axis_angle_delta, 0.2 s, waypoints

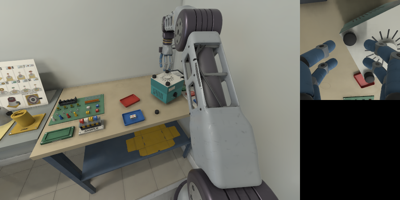R 1001 -190 196, 0 0 -100, -100 7 0, 48, tips 19 -32 147, 18 32 147, -18 32 147, -18 -33 146. Base. Head -19 39. Camera 321 162 503, 74 -26 -63, -33 -94 0

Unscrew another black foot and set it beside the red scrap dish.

position: 0.0 -0.1 -1.1; rotation: -0.09 -0.20 0.98 0.1; gripper: 3.9; thumb: 0.0 0.5 0.0; index: 0.0 -0.5 0.0; middle: 0.0 -0.5 0.0; ring: 0.0 0.5 0.0
